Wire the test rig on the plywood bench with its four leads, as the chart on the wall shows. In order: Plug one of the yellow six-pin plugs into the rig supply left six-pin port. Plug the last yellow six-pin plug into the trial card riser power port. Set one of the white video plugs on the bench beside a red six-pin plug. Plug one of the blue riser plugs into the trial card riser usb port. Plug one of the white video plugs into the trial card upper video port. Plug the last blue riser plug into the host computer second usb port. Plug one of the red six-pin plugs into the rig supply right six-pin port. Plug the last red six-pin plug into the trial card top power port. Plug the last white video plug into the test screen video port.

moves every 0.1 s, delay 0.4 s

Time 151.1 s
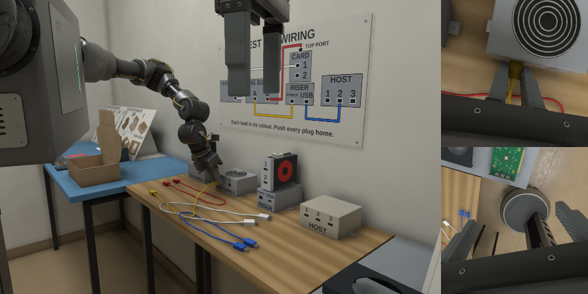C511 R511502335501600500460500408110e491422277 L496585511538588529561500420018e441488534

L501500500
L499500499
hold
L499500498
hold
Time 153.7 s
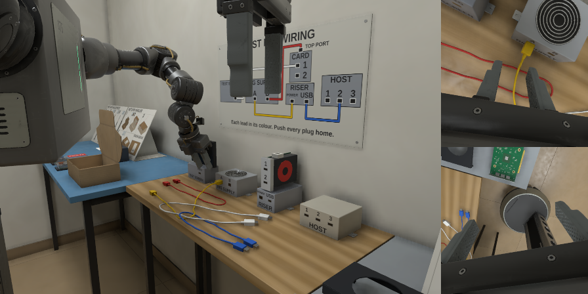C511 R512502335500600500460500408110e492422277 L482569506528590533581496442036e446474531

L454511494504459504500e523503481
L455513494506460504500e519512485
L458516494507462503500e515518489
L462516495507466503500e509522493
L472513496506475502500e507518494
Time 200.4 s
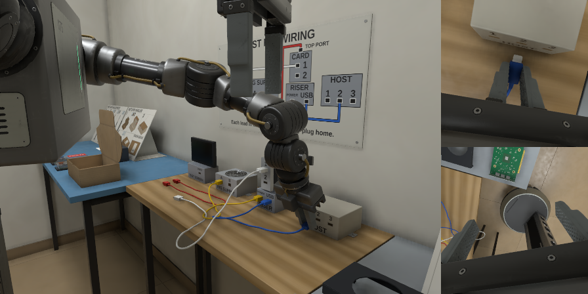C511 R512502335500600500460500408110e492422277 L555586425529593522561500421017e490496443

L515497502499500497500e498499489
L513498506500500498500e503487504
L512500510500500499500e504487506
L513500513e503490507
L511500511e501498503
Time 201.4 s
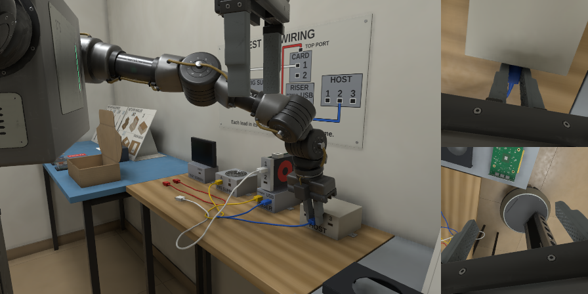C511 R511502335501600500460500408110e491422277 L559585429519597514561500421017e489495433

L499500500501500499500e501502501
Le500503500
hold
hold
hold
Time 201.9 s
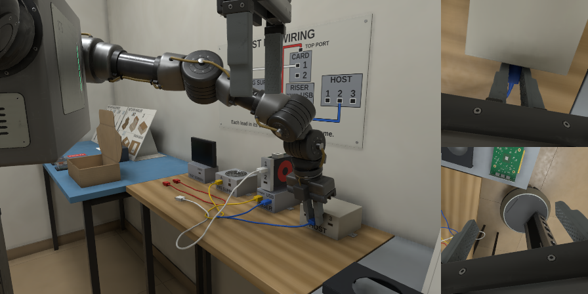C511 R512502335500600500460500408110e492421277 L559585429520597515561500421017e490494435

L499500500500500500510
hold
hold
hold
hold
hold
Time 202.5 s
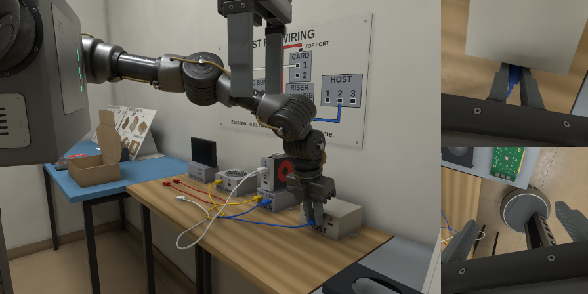C511 R512502335500600500460500408110e491422277 L559585429521597516561500421017e490494435

L500496500
L499491499
L497480498
L495471498500499500503e506477515
L491462502501497501500
L486459509501494501509
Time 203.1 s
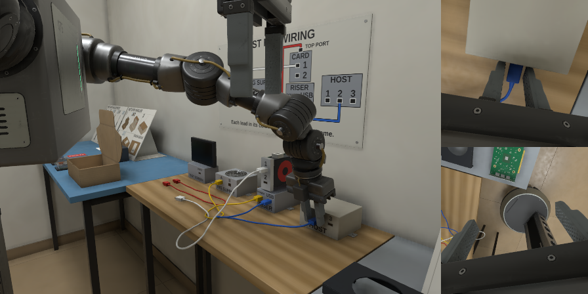C511 R512502335500600500460500408110e491422277 L559585428520597516561500421027e490493436

L477457521502489502500
L469459532503484502500
L462464541505480503500e497459537
L458469547506477503500e494457533
L455475551507475503500e491457530
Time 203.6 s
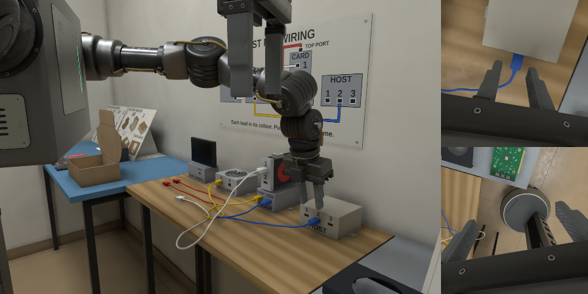C511 R512502335500600500460500408110e491422277 L555570430519596518565501424036e492478447

L452480553507473502500e490464530
L451487554508473502500e489472529
L450492556509472501500e489476526
L450498556510472500500e491485524
L449503556511473499500e492490523
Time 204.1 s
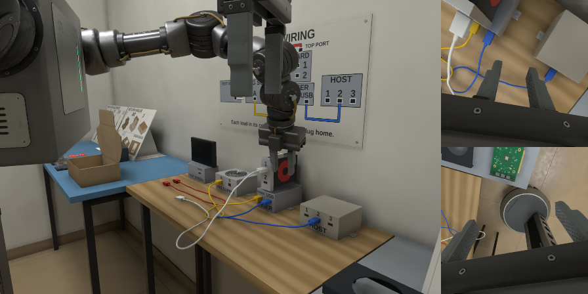C511 R512502335500600500460500408110e492422277 L537554449509595530586508450036e489459464

L450510555512474499500e493497522
L452514553512475499500e495505521
L453520552513476498500
L454525550513477497500
L459529545512480497500
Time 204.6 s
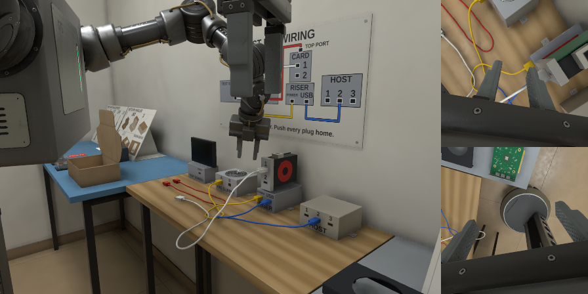C511 R512502335500600500460500408110e491422277 L514552474493589545599511492036e484451476

L465529538511483497500
L474523528508487498500
L483516518506492498500
L492508508503496499500
L496503503
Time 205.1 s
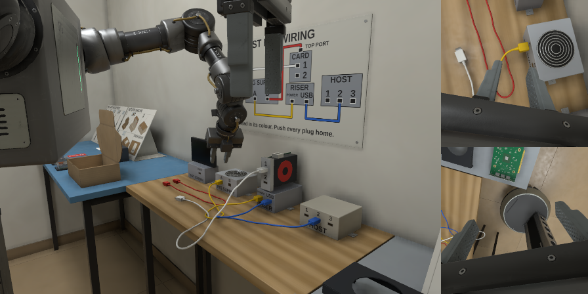C511 R512502335500600500460500408110e491422277 L493563497479580556595504530036e483462487

hold
hold
hold
B500500505
B500500518
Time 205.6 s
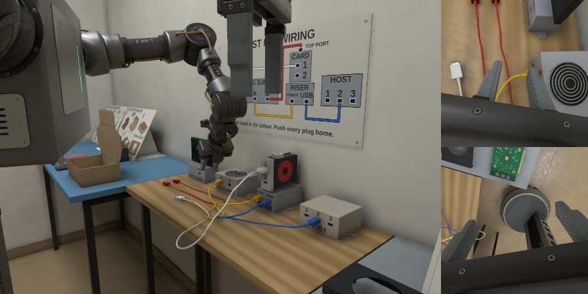C511 R512502335500600500460500408110e491422277 L487569504474576559592500540036e483467490

B500500536
R500499502 L499501502 B500500553
R500499504 B500500562
B500500563
L499500500 B500500556
B500500542
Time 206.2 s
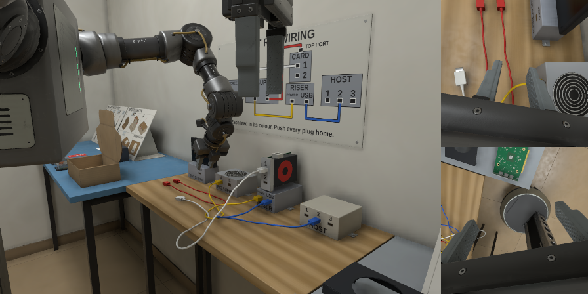C511 R515502342500600500466500406110e500422286 L479568509470576558589500546036e473467497

B500500523
R500500497 L501499498
L502499498
hold
hold
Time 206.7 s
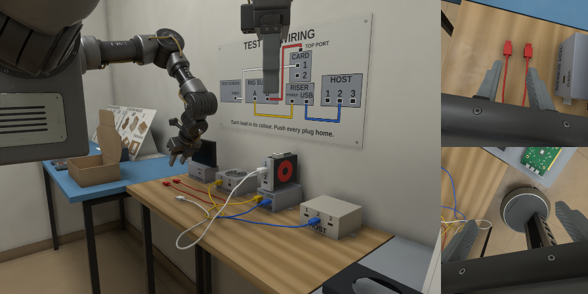C511 R520502365500600500484500401110e515422303 L454569522461577551579500561036e454467507

hold
hold
L501501503
L503503507
L506509514
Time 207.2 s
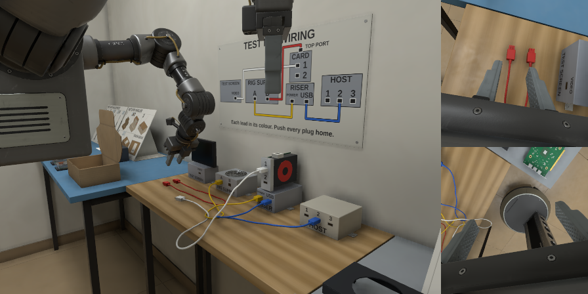C511 R520502366500600500485500401110e516422304 L453568522460576551578500562036e452467508

L508515520
L509519524
L509520523
L507517517
L505512511
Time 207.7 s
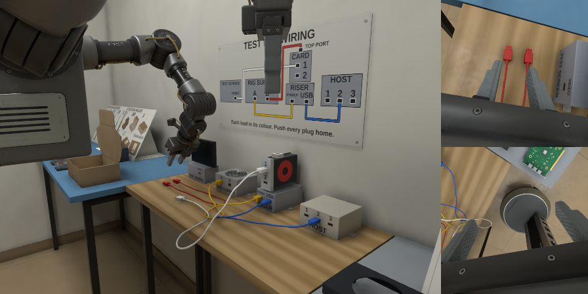C511 R520502366500600500485500401110e516422304 L454570525460576551578500562036e452468508

L502506505
L501503502
hold
hold
hold
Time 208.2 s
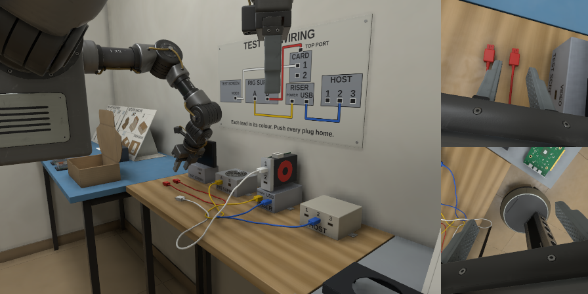C511 R520502366500600500485500401110e516422304 L458578534460576550578500562036e453476509

L498505502500499500496
L495511506500497500489
L491520510500495500500
L490524512500494499500
L490523512500495500500
L493519510
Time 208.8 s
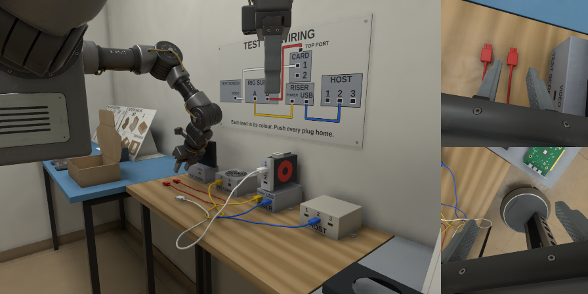C511 R520502366500600500485500401110e516422304 L458579535460576550578500562036e453477509

L497512508500499500500
L499508506
L501505504
L501505502
L500504500
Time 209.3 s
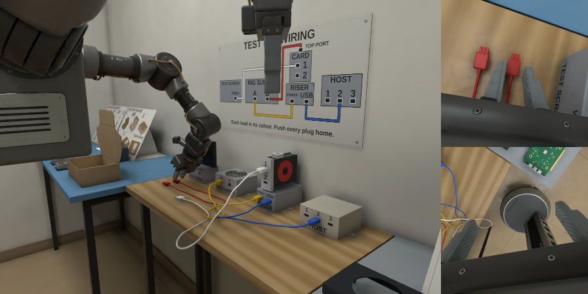C511 R520502366500600500485500401110e516422304 L454589540456576547573500568025e451486510

L500503500
hold
hold
hold
L500501500499500500475
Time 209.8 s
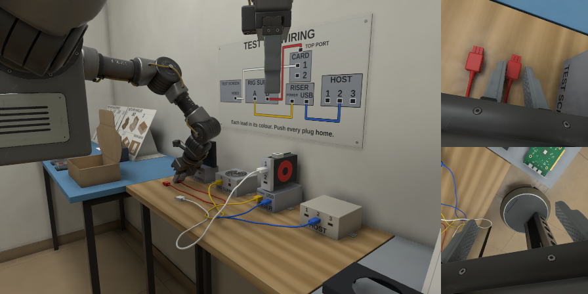C511 R520502366500600500485500401110e516422304 L454592541456576547573500568025e450489510

hold
hold
L500501500500500500500
hold
hold
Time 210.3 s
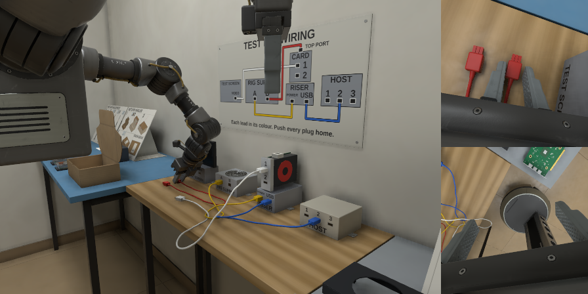C511 R520502366500600500485500401110e516422304 L454592541456577547573500568022e450489510

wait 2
L499495499
L500487499
L502473498499502499500
L504464495498505499500
L510460487495513498500
L517463478493522498500
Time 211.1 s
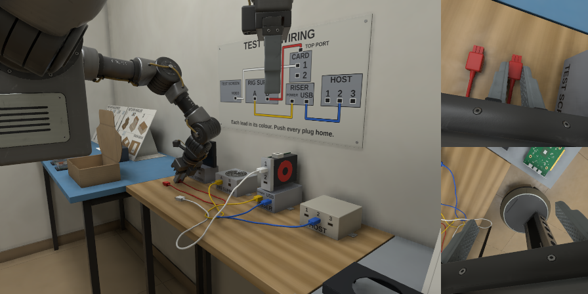C511 R520502366500600500485500401110e516422304 L454590541456577547573500568018e450487511

L525471470491530498500
L530478464491535497500e494472502
L532484462492538497500e494480502
L532488461494540496500e497487500
L533492461497541496500e501491497
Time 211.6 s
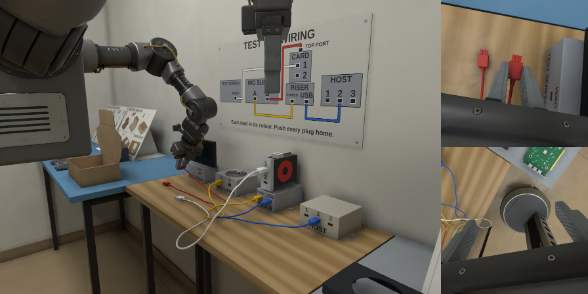C511 R520502366500600500485500401110e516422304 L460574534471582550588502547018e447469514

L533495460499540496500e502500498
L533499460502540496500e505508497
L533502460504540496500
L533507460507540495500e509522495
L532511461508538495500e509529496
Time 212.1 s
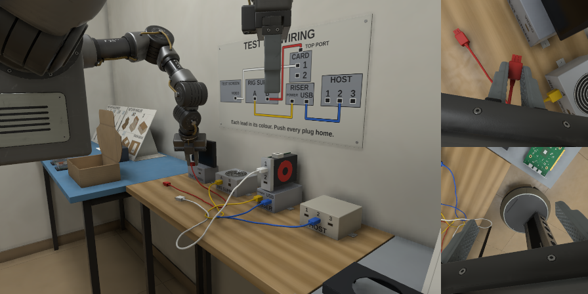C511 R520502366500600500485500401110e516422304 L475569516509586550599499484018e446463514

L528518468508532495500e502540504
L525523478507525495500e493544509
L519528491505515497500e488546513
L514529501502507498500
L509524505
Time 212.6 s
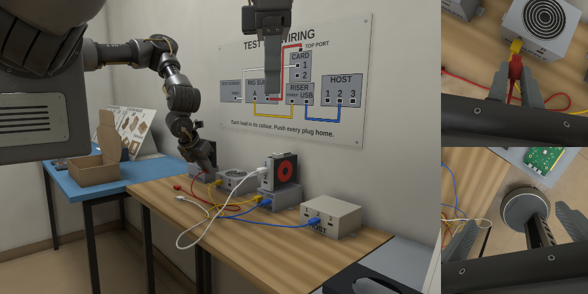C511 R520502366500600500485500401110e516422304 L489571499540581543575498433018e449470512

L505517505
L502508502
L500504501500500500500
L500501501
hold
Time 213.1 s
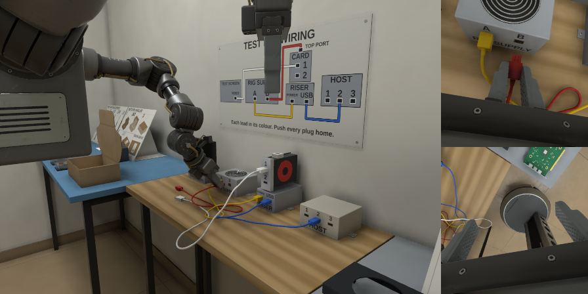C511 R520502366500600500485500401110e516422304 L497583496551577539561500421018e446488515

hold
hold
hold
L503499502
L506499504e495504505
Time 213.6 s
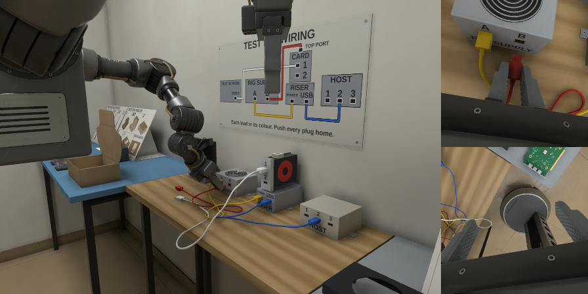C511 R520502366500600500485500401110e516422304 L497584497551577539561500421018e445489516

L510499507e491508507
L511500509
L513500510
L511500509
L511499508
L512499509
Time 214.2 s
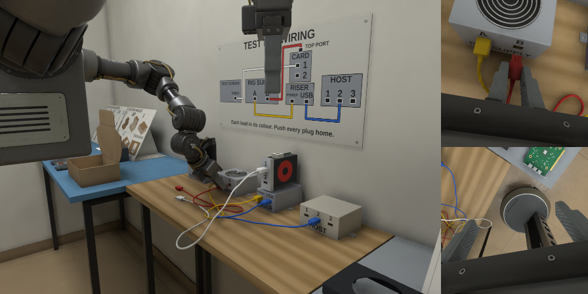C511 R520502366500600500485500401110e516422304 L501584499551577539561500421018e443491517

L513499510
L514500510
L512499509
hold
L508500507
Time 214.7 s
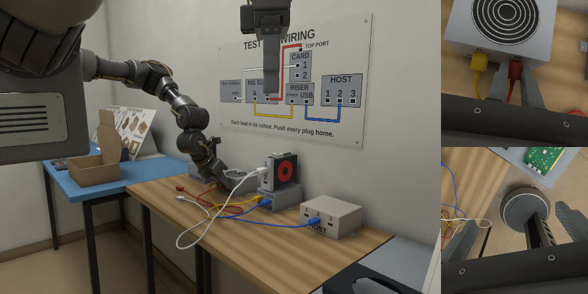C511 R520502366501600500485500401110e516422304 L504584501550578538561500420018e442490518

L504500504
L501500501
L499499499
hold
hold
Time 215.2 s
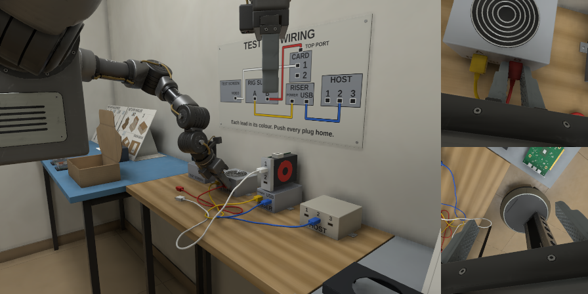C511 R520502366501600500485500401110e516422304 L504584501550578538561500420018e442490518

hold
L499499499500500499510
hold
hold
L499499499
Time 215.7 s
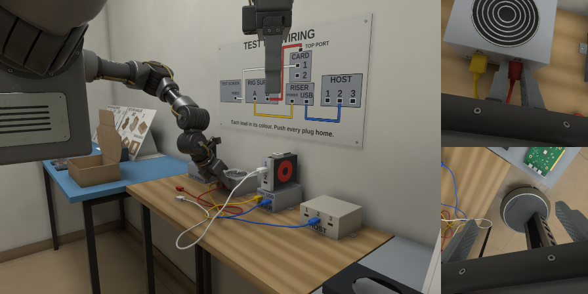C511 R520502366500600500485500401110e516422304 L504584501551577539561500421018e443491518

hold
hold
hold
L498498499
L496493497
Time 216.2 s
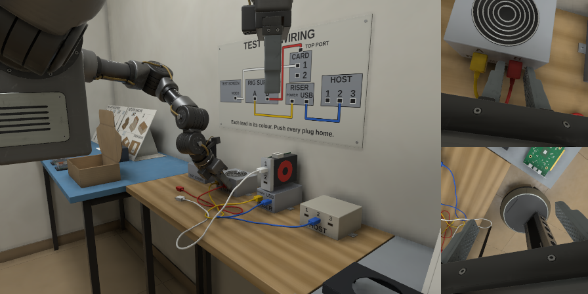C511 R520502366500600500485500401110e516422304 L504584501551576539561499421028e442491518

L492484494500500501500
L490476493501501502503
L487471494502503505500
L484472497505506509508e507472495
L481478501508511516500e508470493
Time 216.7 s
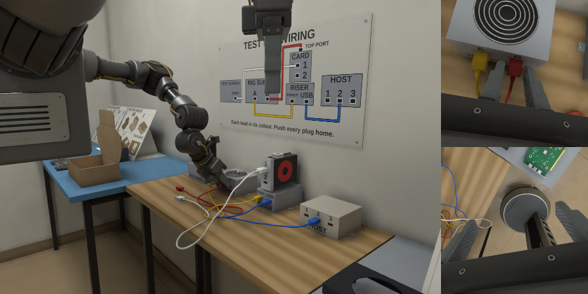C511 R520502366500600500485500401110e516422304 L502582500551577539561500421028e442489518

L479486505511516523500
L477494509512520528500
L476498510511522530500
L474501511510523531500
L475502510508524531500
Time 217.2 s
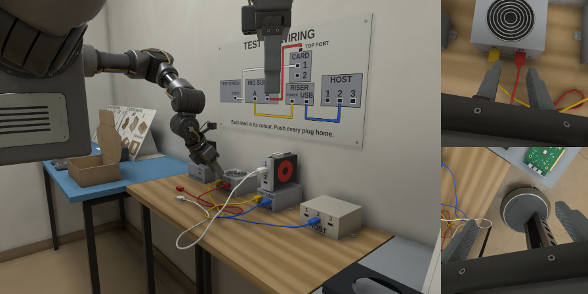C511 R520502366500600500485500401110e516422304 L494571499542582540548517414036e445478517

L475504510506524531500e507490492
L476505509503525531500e510483487
L475506509501525531500
L476506509499525531500
L475507509498524531500
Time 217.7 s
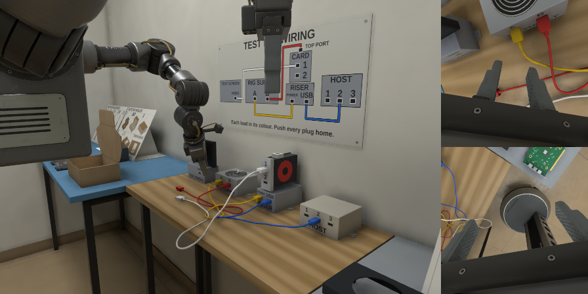C511 R520502366500600500485500401110e516422304 L483571504514590542498543410036e447472514

L476508510496524530500
L477510509494523528500
L479510508493521526500
L484508505494516520500
L489505504496510513500
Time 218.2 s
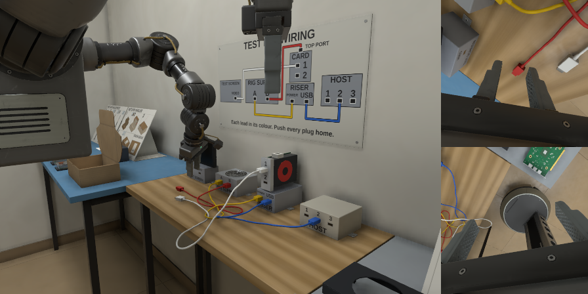C511 R520502366500600500485500401110e515422304 L472574508488590541448530420036e450469510

L494503502498505507500
hold
hold
hold
L499504502
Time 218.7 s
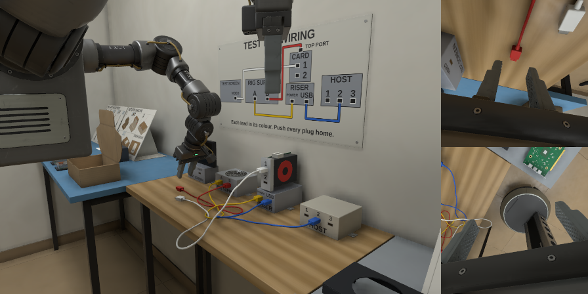C511 R520502366500600500485500401110e515422304 L464578511469587539423500436036e453473507

L497510504500500500495
L494518508
L492524510500499500500
L491526511
L492524509
L494519507
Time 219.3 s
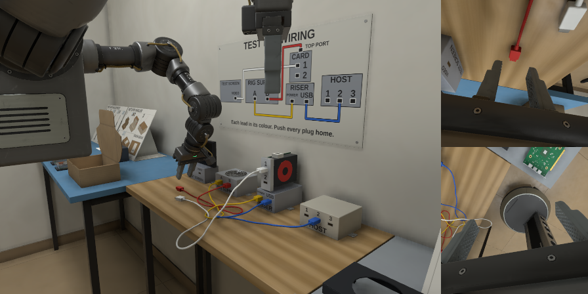C511 R520502366500600500485500401110e515422304 L464579511468587539423500437031e453474507

L496515505
L498510502e495510504
L499505501e496510504
hold
hold
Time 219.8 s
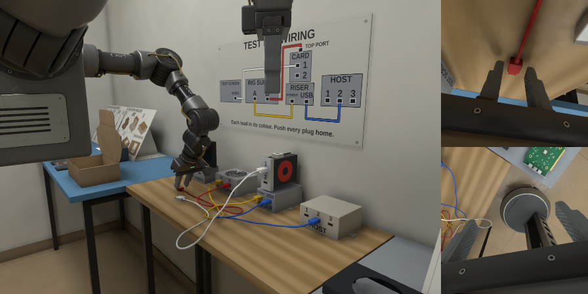C511 R520502366500600500485500401110e515422304 L460591516467586538423499436031e452484509

hold
L500501500500500500469
hold
hold
hold
hold
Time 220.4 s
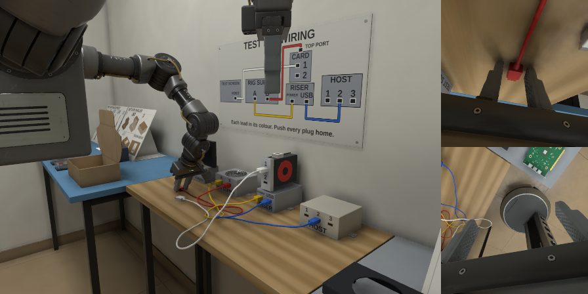C511 R520502366500600500485500401110e516422304 L460592516468586539423500436031e451486510

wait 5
L499496501
L500489501
L502476499500499499500
L505465496501497497500
L512457490503494492500
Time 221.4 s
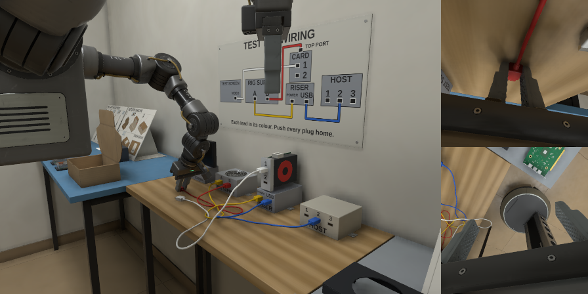C511 R520502366500600500485500401110e516422304 L460592516468586538423500436018e451486510

L521454484505490487500e502459495
L532455477506485480500e507456486
L540457471507481475500e509460482
L545461466507478471500e510465479
L548463464506477469500e512466474
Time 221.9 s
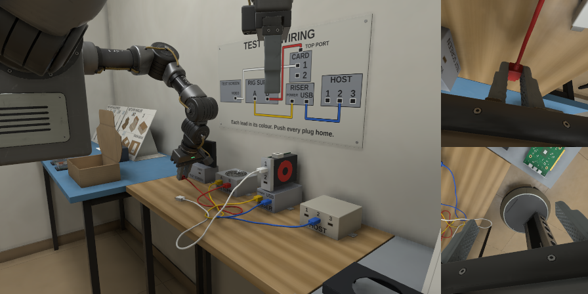C511 R520502366500600500485500401110e516422304 L464577513474588539428509431018e449473512

L548466465503477469500e512470472
L548468465501477468500
L548471465499477468500
L548474465497477468500e512484471
L548476464495478468500e512483468
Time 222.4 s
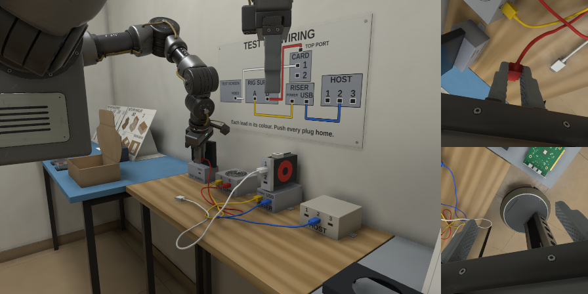C511 R520502366500600500485500401110e516422304 L483560500497590544462539416018e453458504

L548478464493478468500e512488468
L548481463491479467500e512498473
L547484464490480468500e513505475
L544488467489482470500e513509477
L540492470489484473500e512511479
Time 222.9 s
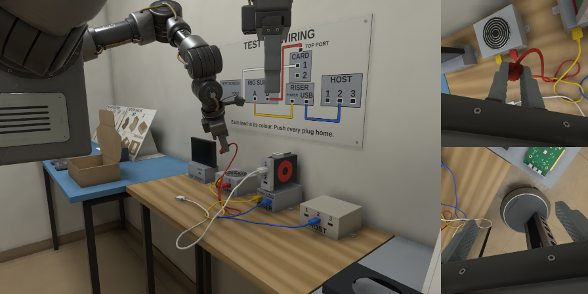C511 R520502366500600500485500401110e516422304 L505547483526585545517542411018e459449490

L530495478491489479500e509510484
L519497485494493486500
L509498493497497493500
hold
hold
